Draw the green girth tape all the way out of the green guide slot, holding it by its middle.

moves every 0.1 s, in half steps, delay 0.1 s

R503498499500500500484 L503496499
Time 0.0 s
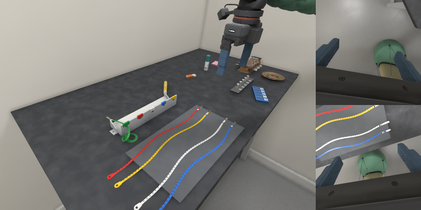C532 R555551377500600500577500564110e679512398 L472555246500600500577500564110e495491121

R491502496500502500500
R470510494500504500468
R440520489500508500500
R415528486500512500479 L503498499
R399536479500512500500e392512480
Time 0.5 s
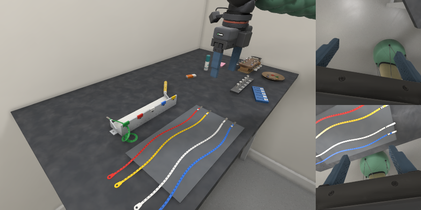C532 R546554375501600500579500561068e672513398 L472554246500600500577500564110e495490121

R394538479501512503484e387512475
R394534479501514503500e389516471
R398534481501514503483e389520466
R396534480501514503500e386522461
R395536482501512503484e389524456 L504496500
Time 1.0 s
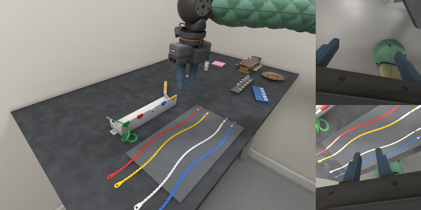C532 R515565370500600500587500550029e641516390 L472555246500600500577500564110e495490121

R393536481499512502500
R393536481500512500500
R396536480502514501500
R396538480501514503500e386534431
R402550482501514503500e393536427
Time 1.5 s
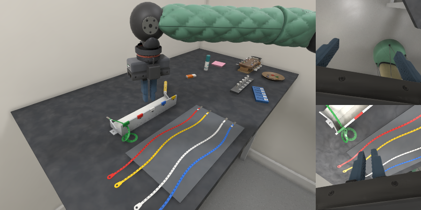C532 R487575366501600499592499540013e614522377 L472555246500600500577500564110e495490121

R412562484501512503500
R430564487501512503500
R452554492501510503500
R475530497
R492512499501502503500
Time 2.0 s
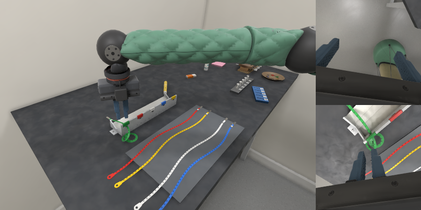C532 R470590363501600500595500531013e598531365 L472555246500600500577500564110e495490121

hold
hold
R503496499
hold
R503496499
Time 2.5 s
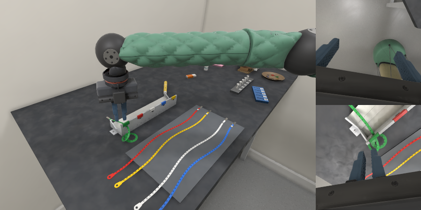C532 R470590363500600500595500531013e598531365 L472554246500600500577500564110e495490121

R504494500
hold
R506494500
hold
hold
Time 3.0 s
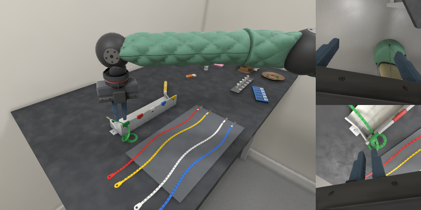C532 R470590363500600500595500531013e598531365 L472554246500600500577500564110e495490121

R503510493
R503526486
R501540486501498498500
R503546488e478528480
R504548491
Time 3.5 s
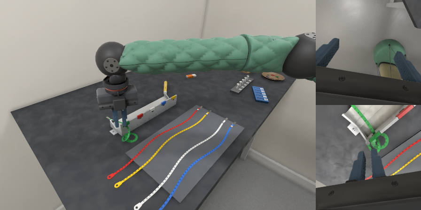C532 R470596361500600500595499532013e598534365 L472554246500600500577500564110e495490121

R503546497
R504542500
R504538500
R503530499
R503520499
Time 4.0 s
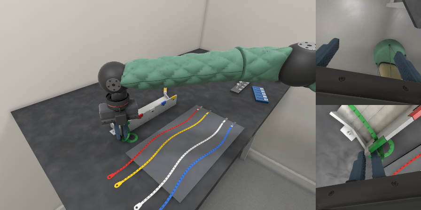C532 R470608360501600500595499532013e597540365 L472554246500600500577500564110e495490121

R503508499
hold
R503500499500500500487
hold
hold
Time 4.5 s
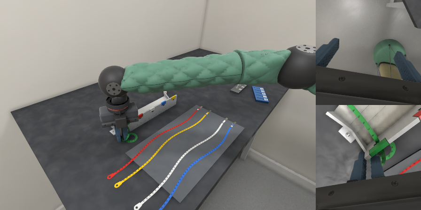C532 R470610360501600500595499532001e597541365 L472554246500600500577500564110e495490121

hold
hold
hold
R504496500
R509488493
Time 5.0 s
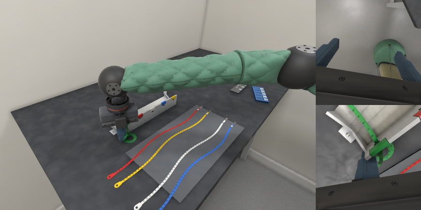C532 R470610360501600500595499532000e597542365 L472554246500600500577500564110e495490121

R515476484
R520460476e504480500
R526454472
R534452464
R537458456
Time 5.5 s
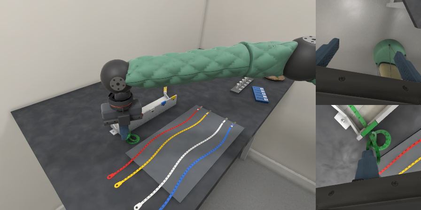C532 R474603355500600501595499532000e600536368 L472554246500600500577500564110e495490121

R543462451
R549466448 L503498499
R549468446e517482511
R550466445
R550466440
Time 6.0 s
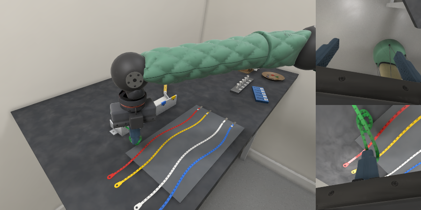C532 R485594342500600501595500532000e607530373 L472554246500600500577500564110e495490121

R543470442
R523466438
R498468435e468488472
R473474438e449488456
R457480446
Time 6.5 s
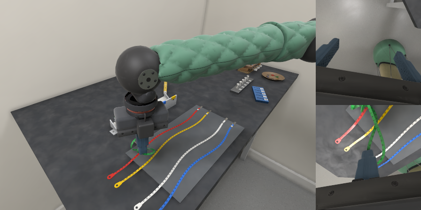C532 R490587326500600501595499532000e609525373 L472554246500600500577500564110e495490121

R459486462
R471488476
R487490489499500502500
hold
L504496500
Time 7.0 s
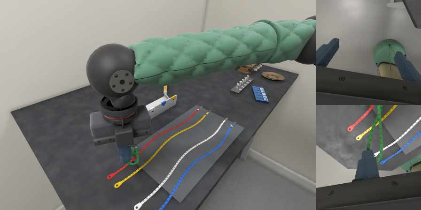C532 R482584319501600500595499532000e600524365 L472555246500600500577500564110e495490122

hold
hold
R488496502501500503500
R473496502
R453494505502500505500
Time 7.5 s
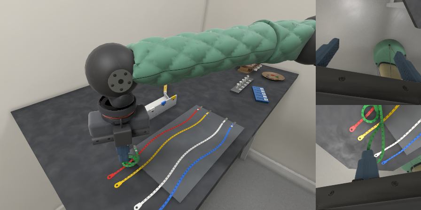C532 R480584319499600500595500532000e599524365 L472555246500600500577500564110e495490121

R437494507501500509500 L503496499
R421496509503500510500e444514441
R414504515503500510500e437518432
R412516525504500510500
R421530535504500512500
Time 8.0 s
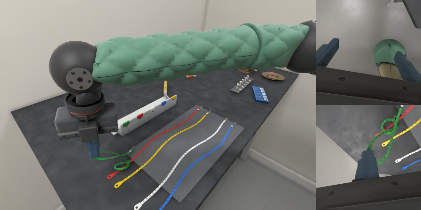C532 R461585322493600502595506532000e589525355 L472555246500600500577500564110e495490122

R434544542502500512500
R443552551502500512500
R449560553504500510500e459552447
R451560552504500510500 L504496500
R454554544504500510500
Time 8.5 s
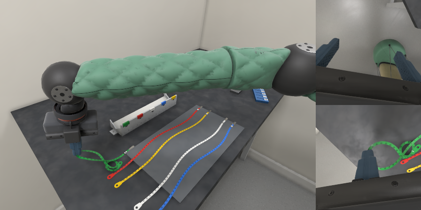C532 R444598334485599504594513532000e580535345 L472555246500600500577500564110e495490122

R462546541503500510500
R473536530503500510500
R485522522
R496510511
R500500504501500503500
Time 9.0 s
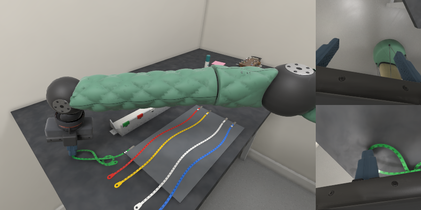C532 R435609342479598506593518532000e574545337 L472555246500600500577500564110e495490122

hold
hold
hold
R504496500500500500525
hold
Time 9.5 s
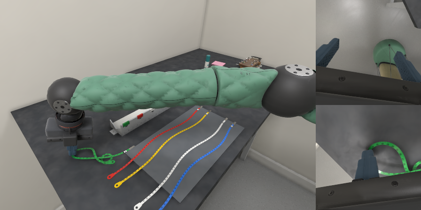C532 R435608343479598506593518532000e575545337 L472555246500600500577500564110e495490122

R505496498
hold
hold
hold
R504490500
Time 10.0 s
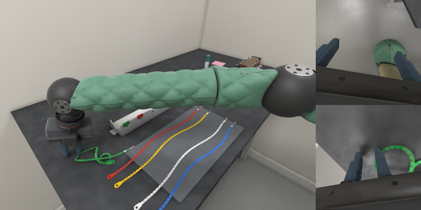C532 R435608343479598506593518532025e575545337 L472555246500600500577500564110e495490122

R504476500
R504456500500500500540
R504430500500500500540e485478468
R505412498500500500540e482466465
R505404498500500500540e482464463
